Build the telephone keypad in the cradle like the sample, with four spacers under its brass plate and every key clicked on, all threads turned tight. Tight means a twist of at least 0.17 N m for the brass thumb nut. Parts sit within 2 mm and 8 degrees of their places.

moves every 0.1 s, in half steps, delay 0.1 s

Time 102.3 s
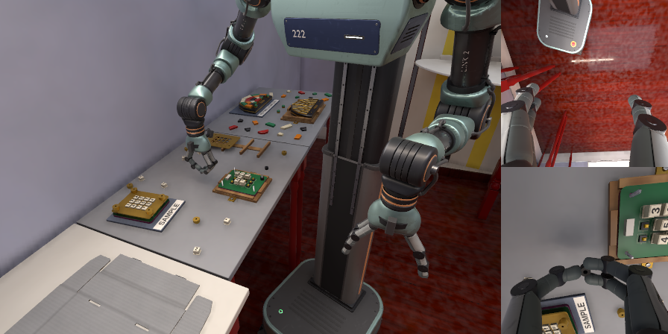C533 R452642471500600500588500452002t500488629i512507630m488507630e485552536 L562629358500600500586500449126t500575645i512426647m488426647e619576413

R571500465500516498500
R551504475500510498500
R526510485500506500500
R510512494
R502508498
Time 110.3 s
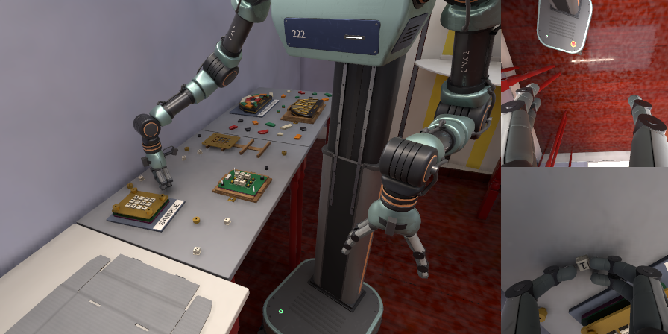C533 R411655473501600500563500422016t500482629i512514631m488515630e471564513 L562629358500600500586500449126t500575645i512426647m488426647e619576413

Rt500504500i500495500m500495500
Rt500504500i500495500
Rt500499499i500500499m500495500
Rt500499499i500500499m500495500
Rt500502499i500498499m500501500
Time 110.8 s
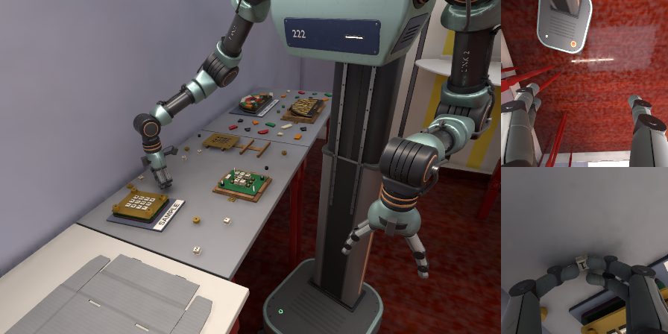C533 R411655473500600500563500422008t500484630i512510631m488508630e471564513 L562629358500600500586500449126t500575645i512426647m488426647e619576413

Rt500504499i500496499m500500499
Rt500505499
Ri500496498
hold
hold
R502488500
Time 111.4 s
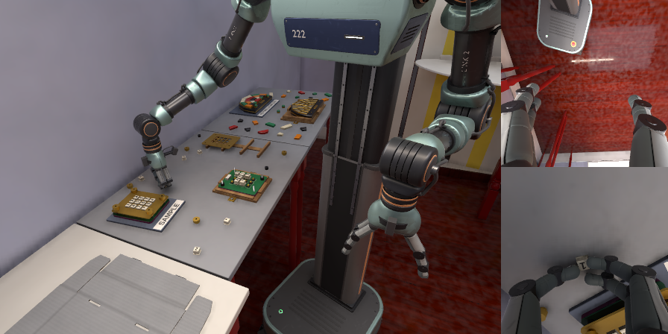C533 R411655473500600500563500422007t500485630i512511632m488507630e471564513 L562629358500600500586500449126t500575645i512426647m488426647e619576413

R502476498
R508460500500504502500
R518448500500510500500
R544448498500526500500
R571456495500544500500
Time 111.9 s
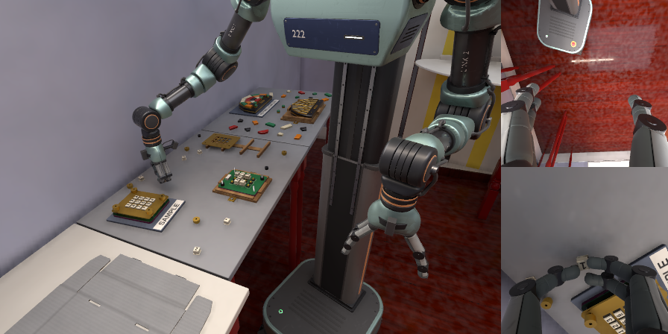C533 R414646472500600500558500418007t500485630i512511632m488507630e471558522 L562629358500600500586500449126t500575645i512426647m488426647e619576413

R600474494500558500500
R617486491500568500500
R625492489498576500500
R625496489498576498500
R619500490498574498500
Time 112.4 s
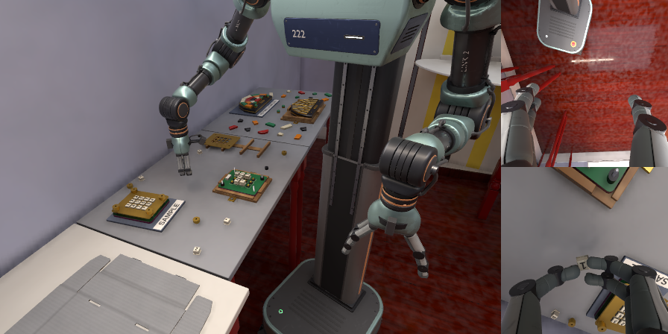C533 R439641471499600500508500400007t500485630i512511632m488507630e480553533 L562629358500600500586500449126t500575645i512426647m488426647e619576413

R617500491500572500500
R607500491500566500500
R588502493500554498500
R563510494500538498500
R538516496500522500500
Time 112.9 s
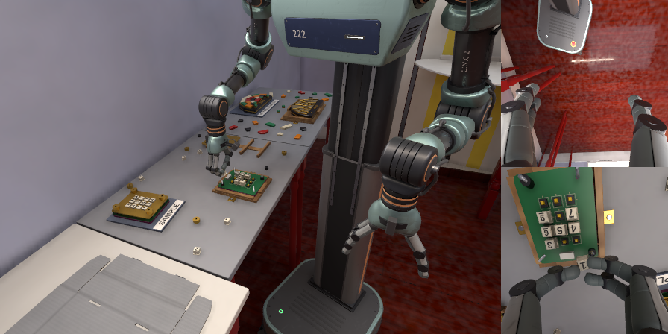C533 R469641468500600500448500415007t500485630i512511632m488507630e506558534 L562629358500600500586500449126t500575645i512426647m488426647e619576413

R519520498500510500500
R504518499
R498514500
R498510502
R500504500500500500500
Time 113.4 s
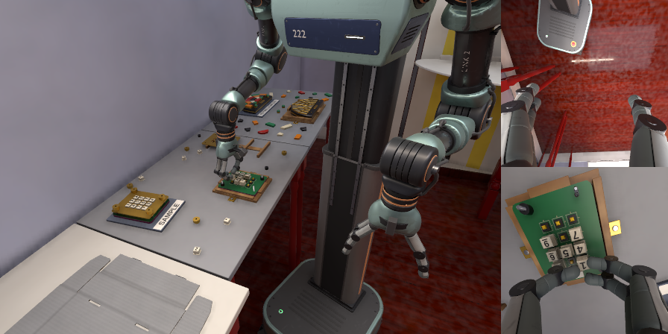C533 R474646468500600500439500421007t500485630i512511632m488507630e515561530 L562629358500600500586500449126t500575645i512426647m488426647e619576413

hold
hold
hold
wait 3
R498500500
hold
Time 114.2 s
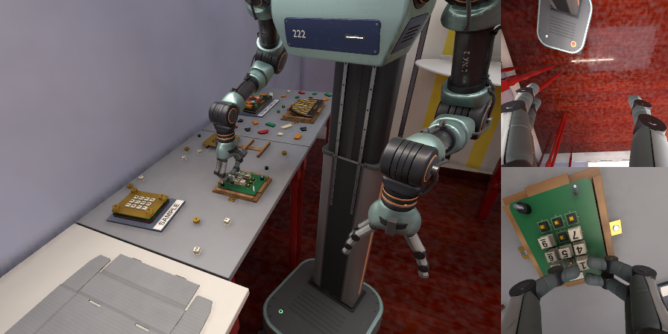C533 R474647468500600500439500421007t500485630i512511632m488507630e516561530 L562629358500600500586500449126t500575645i512426647m488426647e619576413

hold
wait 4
R502502500500498500500
R502506500
R502506500500498500500
R500504500
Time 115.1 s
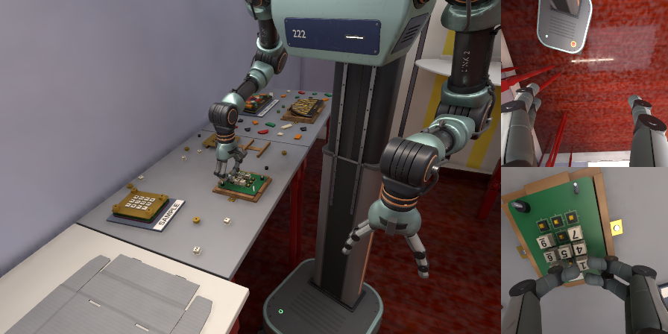C533 R474647468500600500440500420007t500485630i512511632m488507630e516561530 L562629358500600500586500449126t500575645i512426647m488426647e619576413

R500502500
hold
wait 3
Rt500501499i500497499
R500500500500498500500t500499500i500499500
Rt500498500i500502500m500502500
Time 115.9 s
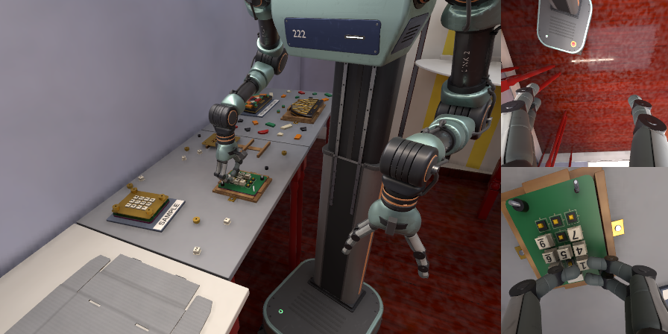C533 R474648468500600500441500420007t500485630i512511632m488507630e516562529 L562629358500600500586500449126t500575645i512426647m488426647e619576413

R500498500500502500500t500497500i500503500m500503500
Rt500495500i500507500m500507500
R500496500t500488501i500513500m500516501
R493486503t500491500i500512499m500515501
R480476506500502500500
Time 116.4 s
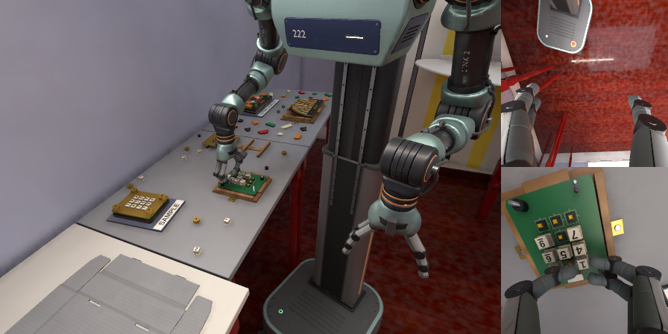C533 R474648468500600500440500420018t500480630i512517632m488513630e515562529 L562629358500600500586500449126t500575645i512426647m488426647e619576413

R450470511500506500500i500504499
R422472517502510500500
R397480522502512500500t500500499
R384490525502514502500
R377494528502514502500
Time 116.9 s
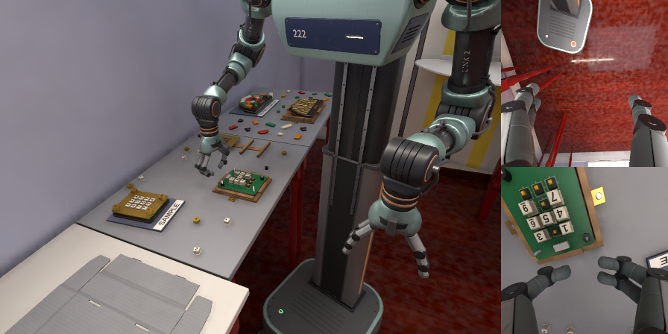C533 R458642472500600501435501424035t500473630i512525631m488525631e492554536 L562629358500600500586500449126t500575645i512426647m488426647e619576413

R379496528502514502500
R379498528502514502500
R381498527502514502500
R381498527502514502500
R383498527502512502500
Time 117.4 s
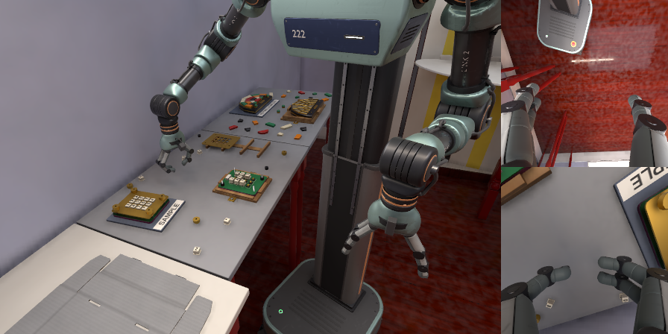C533 R420641480499600503424501435034t500474629i512525631m488525631e468548530 L562629358500600500586500449126t500575645i512426647m488426647e619576413

R388502526500512502500
R392508525500512502500
R411516521502512502500
R431520517502510502500
R457522511
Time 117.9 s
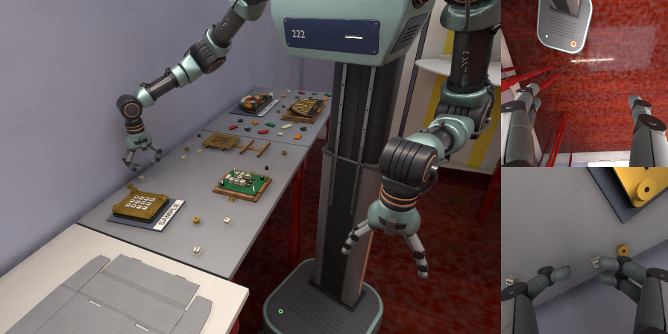C533 R393643486499600502418500443034t500474629i512525631m488525631e460554516 L562629358500600500586500449126t500575645i512426647m488426647e619576413

R478522505502502502500
R493514503
R502508502
R504502501
R504500501500500500500
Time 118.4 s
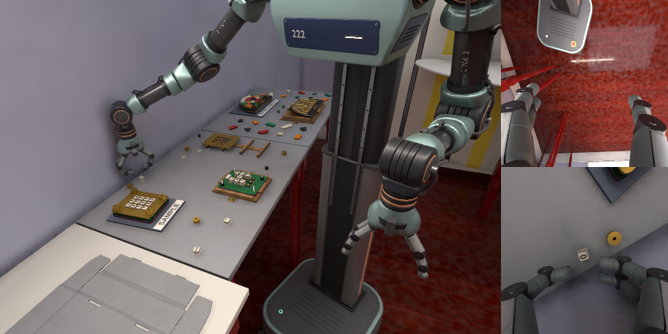C533 R386648488498600503416500445034t500474629i512525631m488525631e457558506 L562629358500600500586500449126t500575645i512426647m488426647e619576413

R502498498
hold
hold
hold
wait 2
R504496501
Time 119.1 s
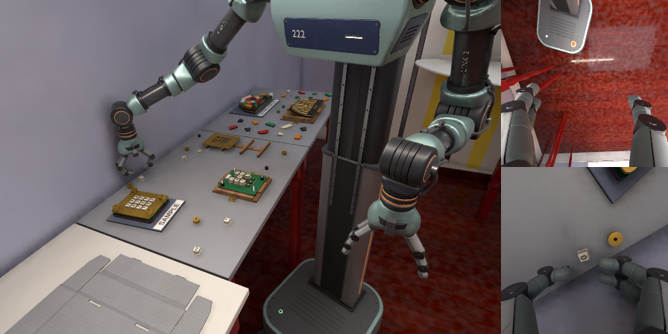C533 R386649488498600503416500445034t500474629i512525631m488525631e457558506 L562629358500600500586500449126t500575645i512426647m488426647e619576413

hold
R504496501
hold
hold
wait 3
R502504500t500505500i500495500m500495500
